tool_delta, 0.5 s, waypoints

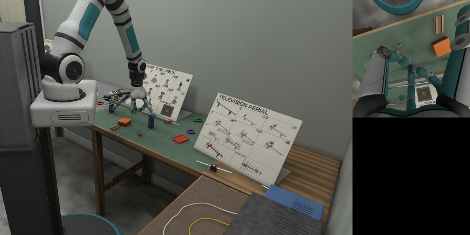R -168 558 1312, 0 100 3, 25 -3 97, 24, tips 0 -21 131, 112 -36 130, 11 16 132, -11 16 132, -112 -36 130. Base. Camera 676, 3 40 92, 100 -7 0

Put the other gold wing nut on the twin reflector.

R466466559503499507499t500502502i500500500m501500501r500501501l500499499 B500500500
